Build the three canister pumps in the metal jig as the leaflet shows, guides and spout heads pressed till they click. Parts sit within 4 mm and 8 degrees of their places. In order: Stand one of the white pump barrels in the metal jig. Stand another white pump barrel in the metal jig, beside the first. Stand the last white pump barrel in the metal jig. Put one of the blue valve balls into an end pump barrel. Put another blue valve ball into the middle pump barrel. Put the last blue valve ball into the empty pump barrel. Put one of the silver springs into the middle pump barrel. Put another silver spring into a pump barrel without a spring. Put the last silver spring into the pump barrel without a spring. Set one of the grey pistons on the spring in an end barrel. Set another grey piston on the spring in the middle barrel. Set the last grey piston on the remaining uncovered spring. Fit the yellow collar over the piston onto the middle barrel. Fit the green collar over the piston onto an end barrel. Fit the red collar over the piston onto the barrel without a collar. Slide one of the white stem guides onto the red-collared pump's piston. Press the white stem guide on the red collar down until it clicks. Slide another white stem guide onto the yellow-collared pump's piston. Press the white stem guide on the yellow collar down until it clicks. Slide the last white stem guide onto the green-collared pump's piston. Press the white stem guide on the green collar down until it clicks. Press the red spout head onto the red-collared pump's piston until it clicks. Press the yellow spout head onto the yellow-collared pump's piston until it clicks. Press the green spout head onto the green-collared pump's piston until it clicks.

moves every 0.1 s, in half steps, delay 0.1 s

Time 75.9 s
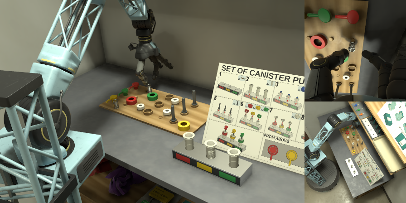C528 R480673632500600500564500577035t500470676i530619662m500528678r470625657e457537543

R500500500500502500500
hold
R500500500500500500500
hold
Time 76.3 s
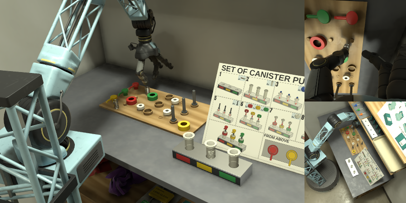C528 R480673632500600500565500576035t500470676i530619662m500528678r470625657e456537543

R499500494
R493500488500504500500
R488498478500510500500
R485498468500514500500
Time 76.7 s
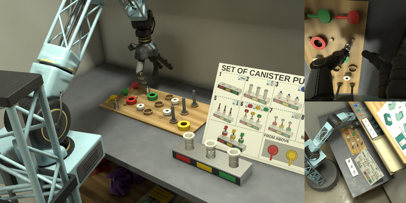C528 R479673630500600500567500574035t500470676i530619662m500528678r470625657e456535542

R486500467500512500500
R489500473500508500500
R495500485500506500500
hold
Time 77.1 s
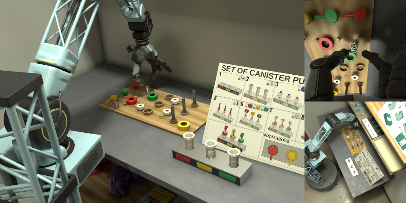C528 R477673625500600500572500570035t500470676i530619662m500528678r470625657e453532539

R500500500
hold
hold
R500508500
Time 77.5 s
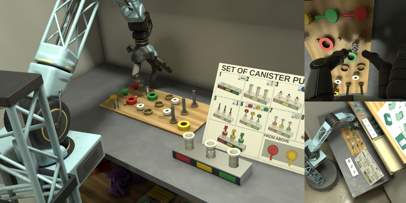C528 R477673625500600500572500569035t500470676i530619662m500528678r470625657e453532539

R498518499
R498528499
R499532497t500501500m500499500
R501530498t500505500m500496500
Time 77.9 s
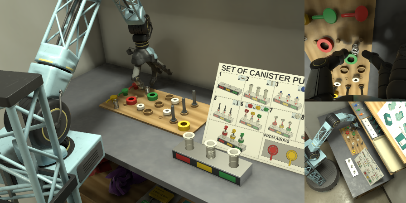C528 R476678625500600500572500569035t500470676i530619662m500528678r470625657e454534541

R501524498
R500512500m500496500
Rt500504500m500496500
Rt500504500m500496500
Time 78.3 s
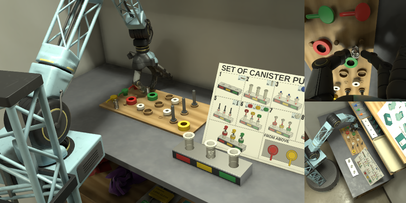C528 R476681625500600500572500569025t500475676i530619662m500523678r470625657e455535543

Rt500504500m500496500
Rt500504500m500496500
Rt500499500m500499500
Rt500503499i500505496m500494498r500499501
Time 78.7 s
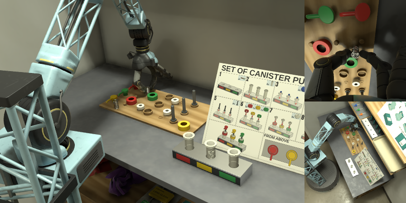C528 R476681625500600500572500569020t500477676i530619662m500521678r470625657e455535543

Rt500508497i500501499m500487495r500495504
Rt500512496i500496503m500483493r500492507
R500492500t500511496i500492506m500485494r500492506
R500480500t500511496i500493505m500484494r500492506
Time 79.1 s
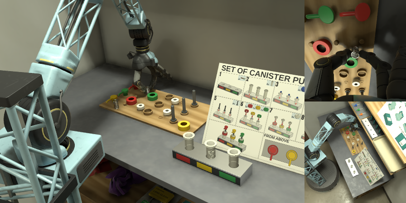C528 R476681625500600500572500569017t500479675i530613667m500519677r470618663e454535543

R501460498i500497502r500492506
R502440494500502500500i500499500r500492505
R503438473500506500500r500492505
R506454437500514500500r500492505
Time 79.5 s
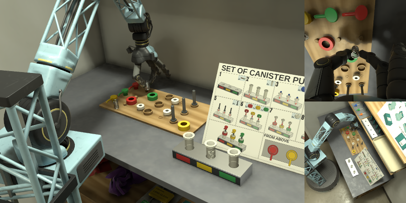C528 R477671623500600500573500568017t500479675i530604673m500519677r470608670e452529537

R510474404500518500500i500504497r500492505e492450432
R512482388500516500500
R514484385500514500500
R511486385500512500500
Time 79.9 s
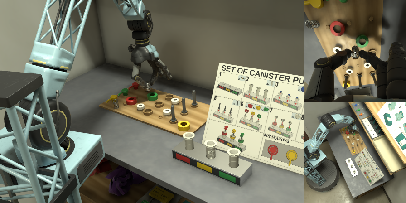C528 R479666602501600501580499559017t500479675i530602674m500519677r470600674e450519523

R511486385497512501500
R514488385497512501500
R514488385499512502500
R514488385500514500500
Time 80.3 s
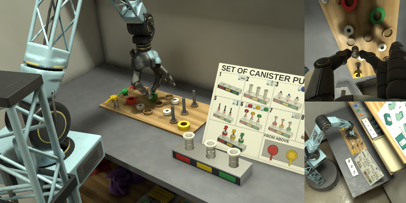C528 R481664579501600501585499552017t500479675i530602674m500519677r470600675e446511509

R515488386498514499500
R517488387497514501500
R521488387499514502500
R527488386500514500500
